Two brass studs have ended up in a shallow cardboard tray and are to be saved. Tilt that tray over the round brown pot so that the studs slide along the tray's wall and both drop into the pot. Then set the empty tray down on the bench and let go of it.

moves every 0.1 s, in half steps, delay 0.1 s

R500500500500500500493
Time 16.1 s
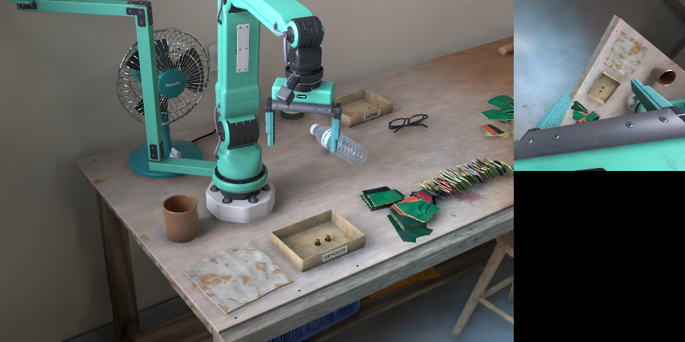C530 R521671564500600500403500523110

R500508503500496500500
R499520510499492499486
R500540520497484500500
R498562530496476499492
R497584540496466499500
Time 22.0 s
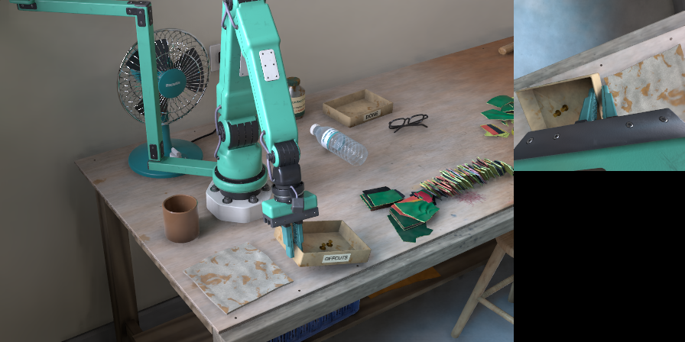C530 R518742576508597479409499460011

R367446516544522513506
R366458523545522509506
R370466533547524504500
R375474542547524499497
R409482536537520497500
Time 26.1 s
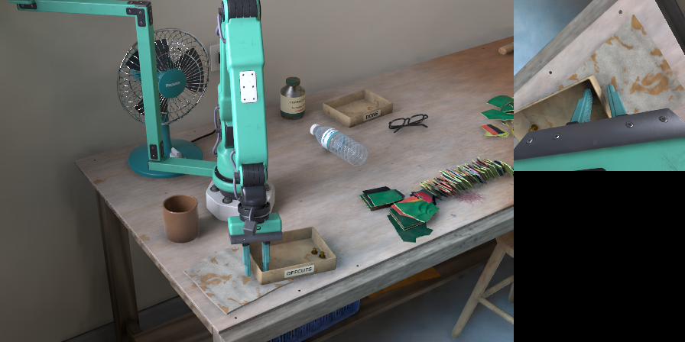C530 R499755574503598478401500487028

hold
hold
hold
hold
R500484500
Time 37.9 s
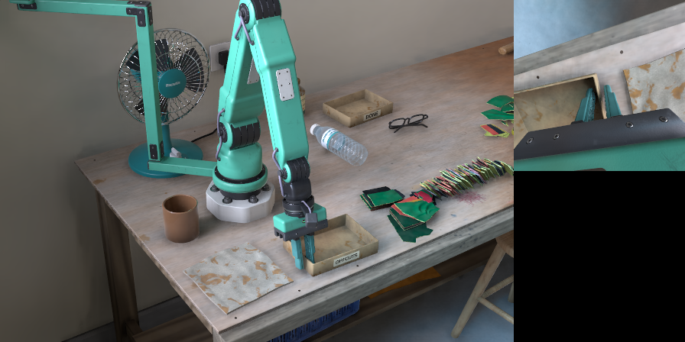C530 R526757583511598481412500452018

R500454500501500501500
R500436500503500503532
R499416501507500504500
R499404501511500506500
R497402503513500507500
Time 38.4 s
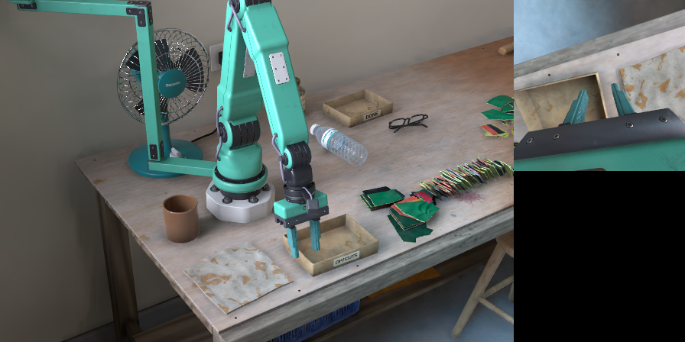C530 R526744583509598483412500452050

R499410504514500509500
R497428506514500509500
R499448504513500507500
R497468503
hold
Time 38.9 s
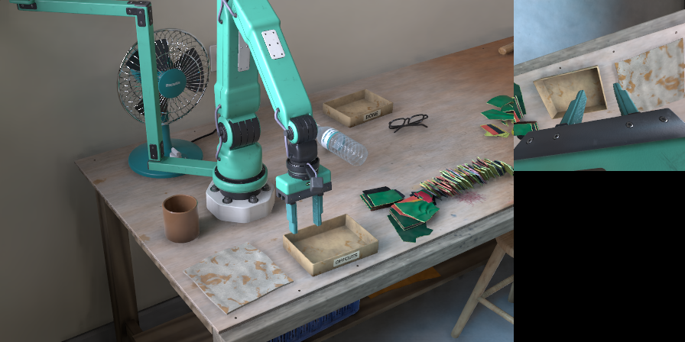C530 R525731584505600491412500452050

hold
hold
hold
hold
hold
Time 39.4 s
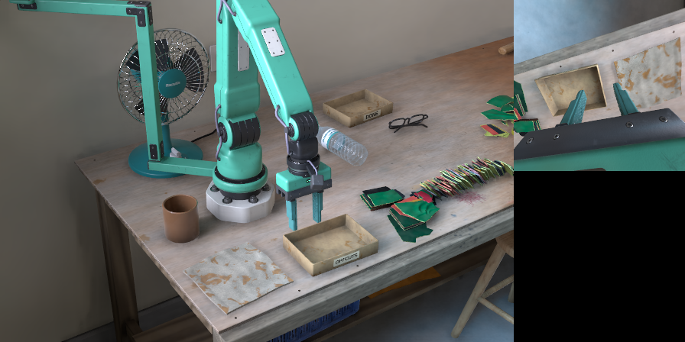C530 R525729584504600492412500452050

hold
hold
hold
hold
hold
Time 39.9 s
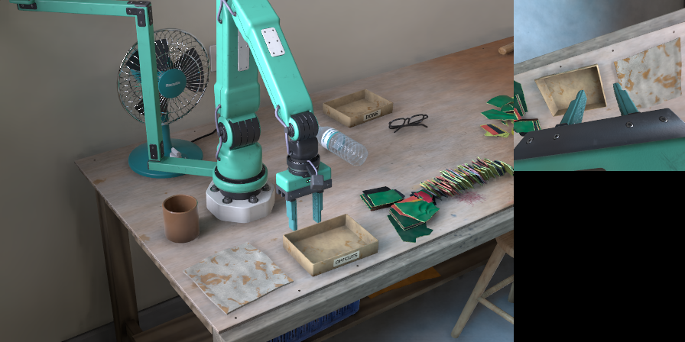C530 R525729584504600492412500452050

done
